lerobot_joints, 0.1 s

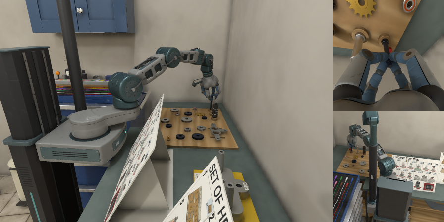R joints -41 -7 59 45 1 56 -18, 605 568 910, 24 25 -94, 39 86 33, 10, tips 0 -13 157, 14 0 157, 0 16 158, -14 0 157. Torso joints 573. Base. Camera 447 -700 1292, -10 93 -36, 99 11 0
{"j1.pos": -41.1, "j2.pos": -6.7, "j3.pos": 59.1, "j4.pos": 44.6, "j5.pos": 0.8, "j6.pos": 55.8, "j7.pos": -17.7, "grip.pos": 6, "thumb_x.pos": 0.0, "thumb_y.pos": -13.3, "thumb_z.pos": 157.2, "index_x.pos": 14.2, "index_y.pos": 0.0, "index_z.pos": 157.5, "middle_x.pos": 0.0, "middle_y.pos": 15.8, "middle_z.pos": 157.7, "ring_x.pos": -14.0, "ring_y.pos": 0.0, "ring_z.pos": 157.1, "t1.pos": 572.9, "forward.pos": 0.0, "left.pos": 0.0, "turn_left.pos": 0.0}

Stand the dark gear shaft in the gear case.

{"j1.pos": -41.1, "j2.pos": -6.6, "j3.pos": 57.9, "j4.pos": 44.1, "j5.pos": 0.7, "j6.pos": 57.4, "j7.pos": -17.7, "grip.pos": 0, "thumb_x.pos": 0.0, "thumb_y.pos": 2.9, "thumb_z.pos": 148.5, "index_x.pos": -9.2, "index_y.pos": 0.0, "index_z.pos": 142.9, "middle_x.pos": 0.0, "middle_y.pos": -9.4, "middle_z.pos": 142.9, "ring_x.pos": 9.2, "ring_y.pos": 0.0, "ring_z.pos": 142.6, "t1.pos": 573.0, "forward.pos": 0.0, "left.pos": 0.0, "turn_left.pos": 0.0}
